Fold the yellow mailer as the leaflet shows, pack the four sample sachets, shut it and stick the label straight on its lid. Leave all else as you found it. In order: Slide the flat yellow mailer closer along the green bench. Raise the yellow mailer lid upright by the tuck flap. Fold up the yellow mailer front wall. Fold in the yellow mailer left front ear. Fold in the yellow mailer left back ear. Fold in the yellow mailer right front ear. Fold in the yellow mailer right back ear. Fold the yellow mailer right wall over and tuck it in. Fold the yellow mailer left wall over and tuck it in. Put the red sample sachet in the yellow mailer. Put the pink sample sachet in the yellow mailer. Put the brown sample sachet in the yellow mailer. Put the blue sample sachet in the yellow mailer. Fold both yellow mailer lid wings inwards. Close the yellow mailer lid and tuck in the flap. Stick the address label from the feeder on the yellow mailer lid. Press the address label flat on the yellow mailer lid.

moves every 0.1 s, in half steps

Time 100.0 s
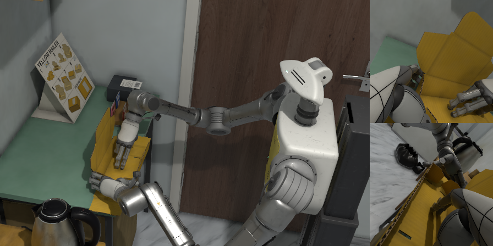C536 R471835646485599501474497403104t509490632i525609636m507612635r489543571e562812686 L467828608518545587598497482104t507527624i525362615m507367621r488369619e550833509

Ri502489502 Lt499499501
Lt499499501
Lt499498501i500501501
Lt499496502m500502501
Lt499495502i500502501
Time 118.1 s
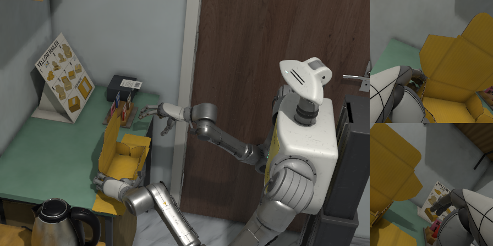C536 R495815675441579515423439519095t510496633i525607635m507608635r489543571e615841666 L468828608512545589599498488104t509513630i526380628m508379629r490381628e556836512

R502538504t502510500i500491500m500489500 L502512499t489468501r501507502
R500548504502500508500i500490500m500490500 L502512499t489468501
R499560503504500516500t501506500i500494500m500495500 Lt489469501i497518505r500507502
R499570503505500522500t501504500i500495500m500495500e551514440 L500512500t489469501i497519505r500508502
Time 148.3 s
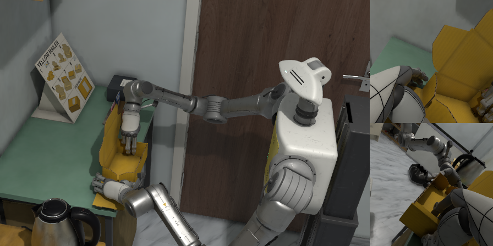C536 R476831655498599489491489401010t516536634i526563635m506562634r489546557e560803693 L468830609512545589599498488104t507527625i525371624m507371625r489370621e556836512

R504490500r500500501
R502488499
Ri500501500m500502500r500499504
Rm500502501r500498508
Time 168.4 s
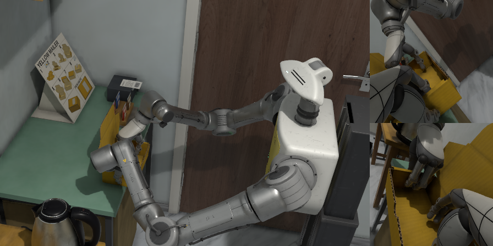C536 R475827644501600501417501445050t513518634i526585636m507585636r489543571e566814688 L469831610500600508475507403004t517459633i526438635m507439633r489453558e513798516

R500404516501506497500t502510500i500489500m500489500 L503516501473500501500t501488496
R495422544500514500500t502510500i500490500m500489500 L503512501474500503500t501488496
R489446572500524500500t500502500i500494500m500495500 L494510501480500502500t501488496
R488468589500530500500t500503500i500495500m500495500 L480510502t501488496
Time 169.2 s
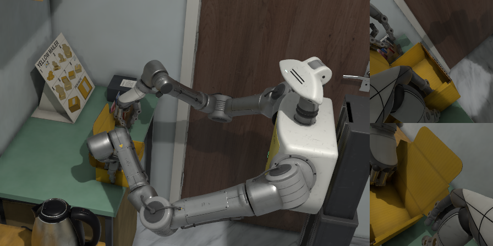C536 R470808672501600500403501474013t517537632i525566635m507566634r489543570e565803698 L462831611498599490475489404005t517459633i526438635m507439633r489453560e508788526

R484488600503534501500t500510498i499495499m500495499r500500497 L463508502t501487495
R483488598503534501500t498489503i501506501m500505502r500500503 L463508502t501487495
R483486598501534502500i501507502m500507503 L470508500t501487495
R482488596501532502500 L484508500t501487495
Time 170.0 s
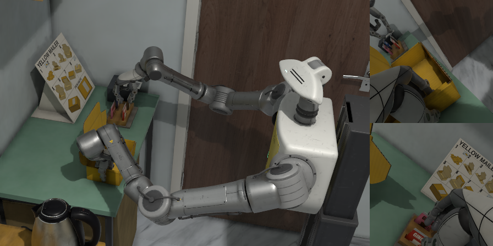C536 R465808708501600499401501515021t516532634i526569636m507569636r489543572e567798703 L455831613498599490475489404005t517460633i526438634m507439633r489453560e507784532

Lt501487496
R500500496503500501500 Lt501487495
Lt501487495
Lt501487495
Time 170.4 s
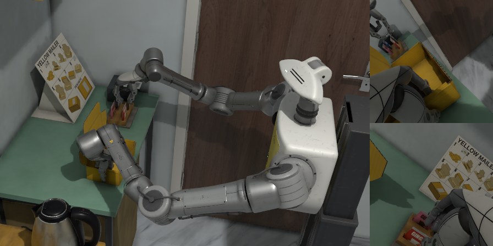C536 R464810709500600500401500517021t515532634i526569636m507569636r489543572e567799703 L455831612498599490475489404005t517460633i525438635m507439633r489453560e507784532

R501510497 L501506497t500493498i500503499m500502500
R499530498 Lt500500501i500500501m500501500
R499544498 L501504497t500501500i500499500m500499500
R499544498
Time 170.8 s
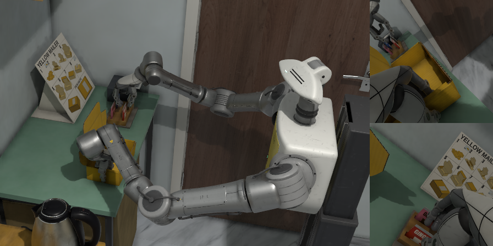C536 R464815709500600500401501516021t515532634i526569636m507569636r489543572e568801702 L455832613498599490475489404007t517461634i525437635m507438633r489453559e507784532

R501530497 Lt500500499i500499499m500498500
R501514497 Lt500501500i500498500
Lt499504500i500495500m500495500
Lt498510501i500491501m500490501r500504504
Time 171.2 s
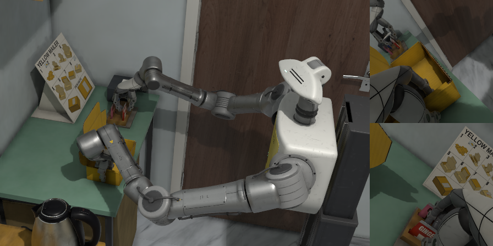C536 R464819709500600500401500516021t515532634i526569636m507569636r489543572e569803702 L455832613497599489476489404012t516463633i525435635m507436633r489453559e507784531

Lt498513501i500488501m500487502r500501507
L501502497t498513501i500488501m500487502r500502513
Lr500501513
R503498496 Li500496500r500500511
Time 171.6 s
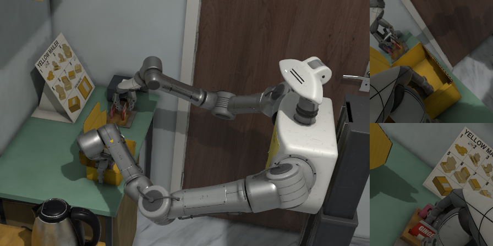C536 R464819709500600500401500517021t515532634i526569636m507569636r489543572e569803702 L455831613497599490476489404041t514478634i525421636m507420635r489457566e507784531

Lr500499511
Lt500501500r500499511
Lr499499511
Lr499499511
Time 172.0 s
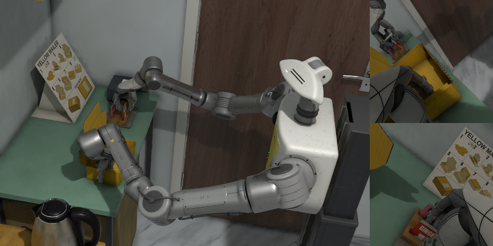C536 R464819709500600500401500516021t515532634i526569636m507569636r489543572e569803702 L454830613496599490476490404044t514479634i525419636m507419635r490458570e507784531

Rt500501500i500498500m500498500 L503508496500500496500r499498510
Rt501504501i500494500m500495500 L502472495504502495500
R499498498m500495500 L502434492510502492500
Rt501504500i500494500m500494500 L503412489513492495500r500499501
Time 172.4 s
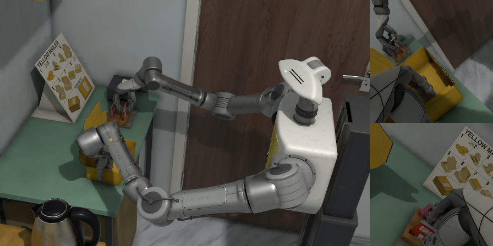C536 R463820709501600500401501516014t516535635i526564636m507565636r489543572e569803702 L454825612498600494475493403044t514479634i525419636m507419635r489456579e506783529

Rt501506500i500494500m500494500 L505418484511480496500r501501495
Rt501506500i500494500m500494500 L503444480510470497500r501501493
Rt501505500i500494500m500494500 L500466479508464498500r500501494e504510457
Rt500502499i500498499m500499499 L500484479504462500500r500500497
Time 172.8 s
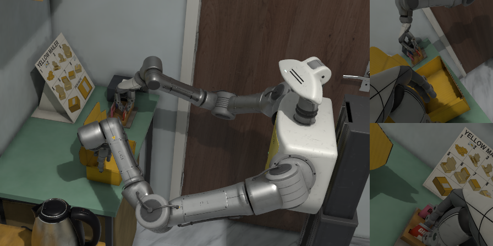C536 R464819709500600500401500516003t517539635i526558636m507559636r489543572e569803702 L455812609500600501493501400044t514479634i525419636m507419635r489457573e505783520

R502494499t501506498i499497498m500498498r500500499 L500488479505462502500
R502472499t501511496i498496498m500497497r500500497 L500490479504462503500
R502440499t501513496i498494498m500495498 L500490479503462501500
R503410496t501512496r500500497 L500492479503462501500
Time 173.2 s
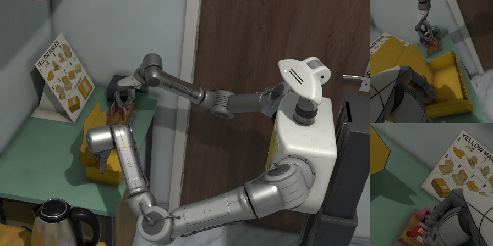C536 R464814709500600500401500517001t517541634i525558636m507558635r489543569e568800703 L454810605498600503520503402044t514479634i525419636m507419635r489457572e508787512

R502398495500496500500t501511497r500500497 L501492481503462501500
R502408478499486503500t501510497r500500497 L500492479503462501500
R503430460497476506500t501510497r500500497 L500492479504462503500
R505460443495468507500t500510496m499495497r500501497e489500492 L500494479504462503500
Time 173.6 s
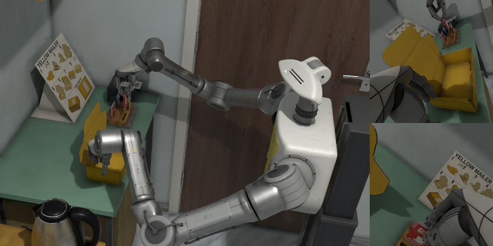C536 R464796705498600499400498508000t517542634i525558636m507558635r489543565e564793705 L453809602497600504546505411044t514479634i525419636m507419635r489457572e510792509

R504486436493464508500t500510496r500501497 L501492481503462501500
R503500435492462511500t500510497r500501497 L500492479503462501500
R504502436492462511500t500510497m500496498 L500492479501462502500
R504502434494462510500t500510497r500501498 L501492481501462502500
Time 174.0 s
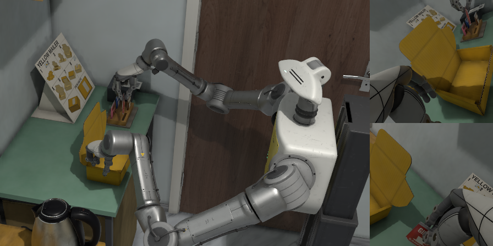C536 R464795692492599494402491482000t517541634i525558636m506558635r489545562e564796703 L453807598495600505568508427044t514479634i525419636m507419635r489457572e513796507

R504500434494462510500t500510496 L500492484503464501500
R503502432492462511500t500510496r500502499 L500496488501476502500
R503502435491462509500t500510496
R503502435491462509500t500510497
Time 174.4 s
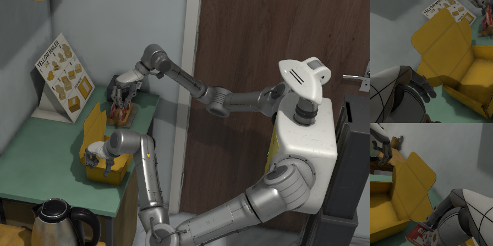C536 R464795679487598487411483457000t517541634i525558636m507558635r489547560e564799701 L453807596493600505580509441044t514479634i525419636m507419635r489457572e514798508

R503500435492462511500t500510497
R503502435494462510500t500510497
R502502433494462510500t500510497
R499504428492462511500t500510497
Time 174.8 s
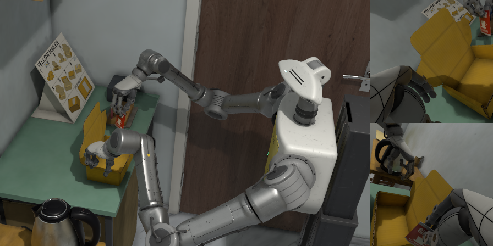C536 R464796665485597479427475436000t517541634i525558636m507558635r489547560e562800698 L453807596493600505580509440044t514479634i525419636m507419635r489457572e514798509

R495506421492462511500t500510497
R491512409493464508500t500510497e463510454
R484518401495466507500t500510497
R480522394495470507500t499510497
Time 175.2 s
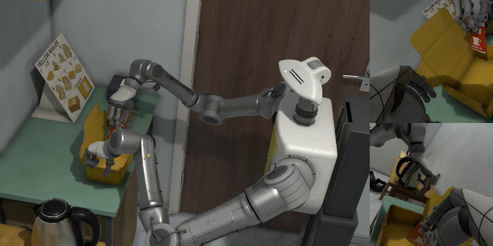C536 R462799647485595471447468421000t517541634i525558636m507558635r489547560e555802690 L453807596493600505580509440044t514479634i525419636m507419635r489457572e514798509

R478526393495474507500t499510497
R478534402495476507500t499510497
R482546418497480506500t499510497
R489562447498488505500t499510497
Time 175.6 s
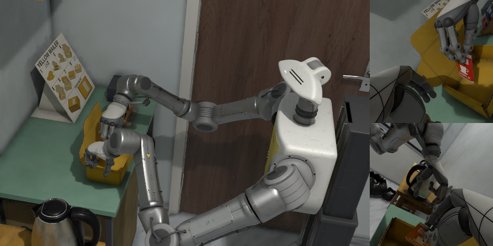C536 R457806628486593466463463414000t517541634i525558636m507558635r489547560e549804679 L453807596493600505580509440044t514479634i525419636m507419635r489457572e514798509

R496574472499496503500t499510497
R501568490t499510497
R503552496t499510497
R502526499t499510497
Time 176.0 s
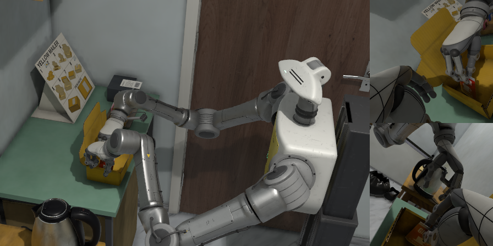C536 R456819624486593465466463414000t517541634i525558636m507558635r489547560e551809676 L453807596493600505580509440044t514479634i525419636m507419635r489457572e514798509

Rt499510496
Rt499510497
R502500499t499510497 L502498499
Rt499508497i499496498m500497499
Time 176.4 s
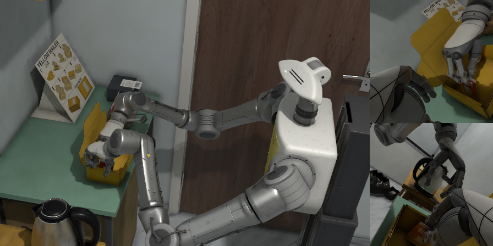C536 R456821624486593465465463414000t517541634i525558636m507558635r489547560e551809675 L453807596493600505580509440044t514479634i525419636m507419635r489457572e514798509

Rt500503499i500498500m500499500
Rt500499500i500501500m500501500
hold
Rt500499500i500501500
Ri500501500m500501500
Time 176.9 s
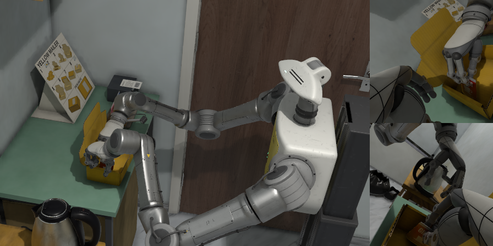C536 R456821624486593465465463414004t517539634i526560636m507559635r489547560e551809675 L453807596493600505580509440044t514479634i525419636m507419635r489457572e514798509

Rt500497500i500503500m500503500
Rt499493500i500508500m500508500r500499503
Rt499492500i500509500m500509500r500497506
Rt499495500r500497507
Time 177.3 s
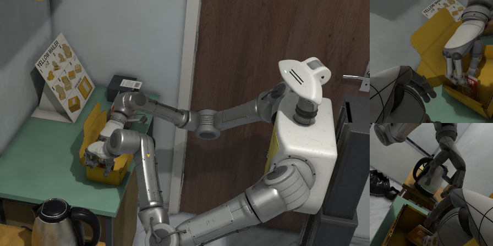C536 R456821624486593465465463414019t516532634i525568636m507568635r489545565e551809675 L453807596493600505580509440044t514479634i525419636m507419635r489457572e514798509

Rt500499500r500498507
hold
R503500501r500500503
R498504508504500498500
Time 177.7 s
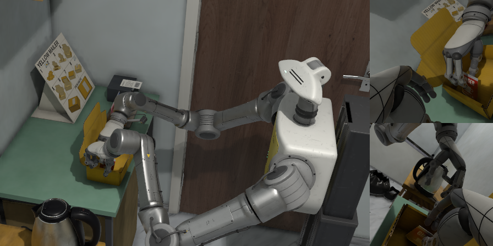C536 R456821624486593465465463414021t516532634i525569636m507569635r489543571e551809675 L453807596493600505580509440044t514479634i525419636m507419635r489457572e514798509

R495508519506500499500
R497514527506500499500
R505518529505500497500
R507520528505500497500
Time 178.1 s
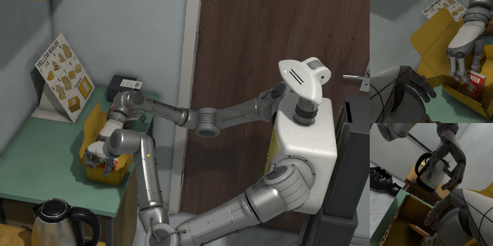C536 R456825630488594469465467412021t516532634i525569636m507569635r489543571e551808677 L453807596493600505580509440044t514479634i525419636m507419635r489457572e514798509

R508522527506500499500
R508522527506500499500
R508518527507500496500
R507500526511502496500
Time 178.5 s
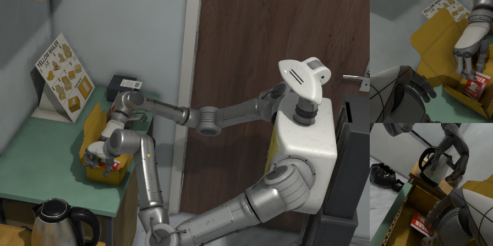C536 R457829636490596474464472411021t516532634i525569636m507569635r489543571e553808680 L453807596493600505580509440044t514479634i525419636m507419635r489457572e514798509

R505478522517506493500
R508440514520514491500
R513412511520522491500e483470514
R518406524516528491500
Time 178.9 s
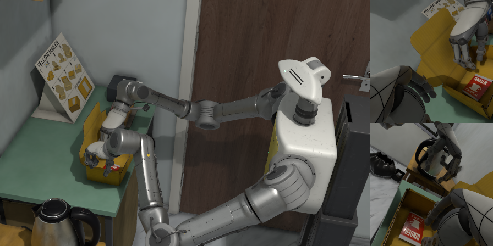C536 R459817640493599487453486413021t516532634i525569636m507569635r489543571e551803683 L453807596493600505580509440044t514479634i525419636m507419635r489457572e514798509

R521420546512534493500
R518446574508538493500
R519470592506540494500
R517484600504540495500
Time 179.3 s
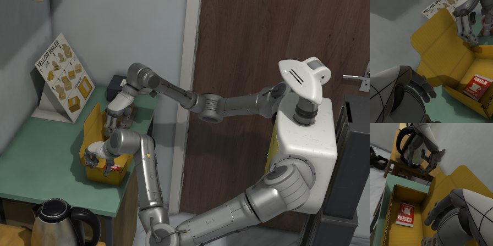C536 R462807653495600494433492426021t516532634i525569636m507569635r489543571e555800691 L453807596493600505580509440044t514479634i525419636m507419635r489457572e514798509

R514486600504540495500
R506488593503540496500
R495490585503540496500
R483494578503540496500
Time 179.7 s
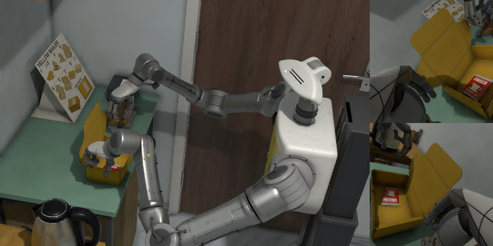C536 R463805675497600497413496451021t516532634i525569636m507569635r489543571e561799698 L453807596493600505580509440044t514479634i525419636m507419635r489457572e514798509

R480494575504540498500
R478494572504540498500
R476494573504540498500
R475494571502540499500
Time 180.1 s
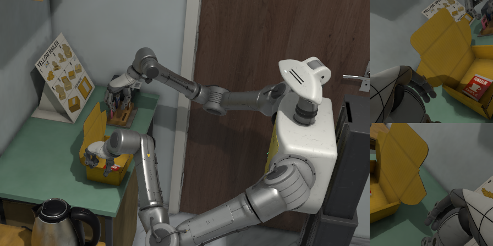C536 R458805691498600498403498477021t516532634i525569636m507569635r489543571e560796700 L453807596493600505580509440044t514479634i525419636m507419635r489457572e514798509

R475494571502540499500
R478494572504542498500
R477498570504540498500
R479518562504536498500
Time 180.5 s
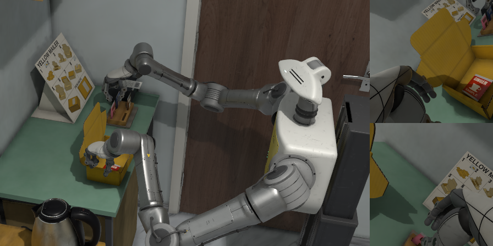C536 R453804706500600499400500506021t516532634i525569636m507569635r489543571e557793700 L453807596493600505580509440044t514479634i525419636m507419635r489457572e514798509

R483538548502528499500
R491532525503516501500
R497512506503506501500
R501498497
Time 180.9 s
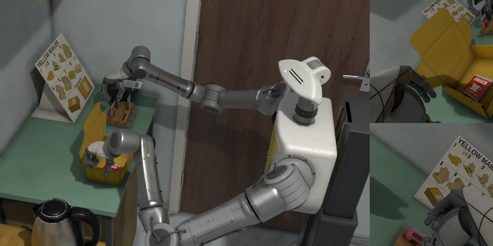C536 R451810711501600500401501516021t516532634i525569636m507569635r489543571e557793699 L453807596493600505580509440044t514479634i525419636m507419635r489457572e514798509

hold
R501502497
R501520497
R501538497
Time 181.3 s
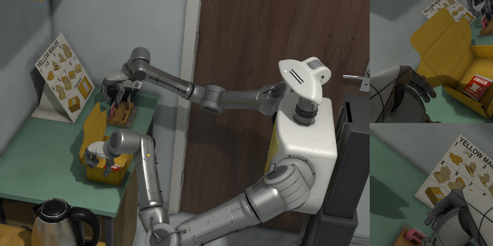C536 R451812711501600500401501516021t516532634i525569636m507569635r489543571e557794698 L453807596493600505580509440044t514479634i525419636m507419635r489457572e514798509

R503544496500498500500
R503538496
R503520496
hold
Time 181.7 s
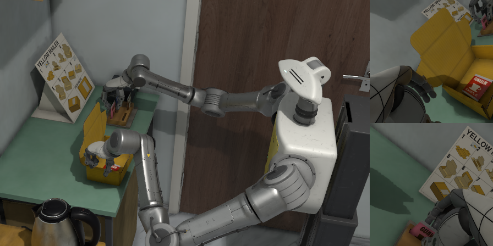C536 R451819711501600500401501515021t516532634i525569636m507569635r489543571e558797697 L453807596493600505580509440044t514479634i525419636m507419635r489457572e514798509

R502498499
hold
Rt500502500i500497500m500499500
Rt501505500i500494500m500495500
Rt501505500i500493499
Rt501505500i500493499m500495500
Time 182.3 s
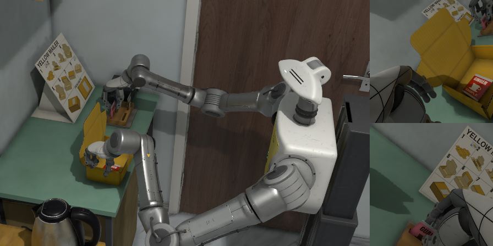C536 R451819711501600500401501515012t516536634i526564636m507565635r489543571e558797697 L453807596493600505580509440044t514479634i525419636m507419635r489457572e514798509

Rt501504500i500494500m500495500
Rt501504500m500495500
Rt501504500i500495500m500495500
Rt500499500i500500499m500495500
